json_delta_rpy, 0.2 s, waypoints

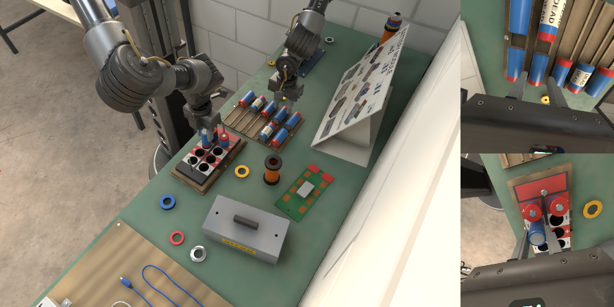R 349 -155 892, 0 0 -100, 98 18 0, 31. L 432 139 857, -1 0 -100, -98 -17 1, 41. Base. Camera 894 -529 1708, -43 38 -82, 70 71 -4

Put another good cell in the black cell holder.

{"right": {"position": {"x": 0.2, "y": -0.5, "z": -26.4}, "rotation": {"roll": 0.8, "pitch": 0.0, "yaw": -0.2}, "grip": 0.00}, "left": {"position": {"x": -0.4, "y": 0.2, "z": -28.2}, "rotation": {"roll": -0.5, "pitch": -0.6, "yaw": -0.6}}, "base": {"forward": 0.5, "left": 0.0, "turn_left": -0.1}}
